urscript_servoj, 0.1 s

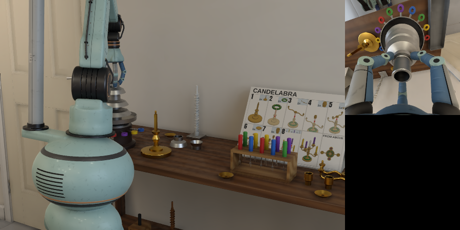R joints -30 11 109 -3 55 -15, 375 215 280, -1 0 -100, 69 73 -1, 41, tips 0 -29 146, 25 14 146, -24 14 146. Torso joints 304. Base. Camera -1218 -1047 626, 83 50 -24, 52 -85 0
servoj([-0.5256, 0.1993, 1.8981, -0.0585, 0.9640, -0.2553])
rq_move(181)
set_thumb([0.000, -0.029, 0.146])
set_index([0.025, 0.014, 0.146])
set_middle([-0.024, 0.014, 0.146])
set_torso([0.304])
set_base([0.000, 0.000, 0.0000])

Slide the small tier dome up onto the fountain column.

servoj([-0.5217, 0.2137, 1.9149, -0.0593, 0.9319, -0.2572])
rq_move(208)
set_thumb([0.000, -0.017, 0.142])
set_index([0.011, 0.003, 0.139])
set_middle([-0.010, 0.006, 0.139])
set_base([0.000, 0.000, 0.0001])
